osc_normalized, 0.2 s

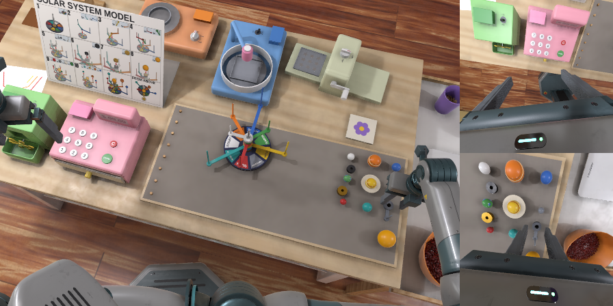R 358 -711 56, 0 0 -100, -31 -95 0, 44. L 493 246 305, 0 0 -100, 0 -100 0, 128. Base. Camera 83 -232 1177, 37 -1 -93, -4 -100 -1

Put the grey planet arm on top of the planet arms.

[0.002, 0.000, -0.104, 0.000, 0.000, 0.000, 0.31, 0.000, 0.000, 0.000, 0.000, 0.000, 0.000, -1.00, 0.000, 0.000, 0.000]
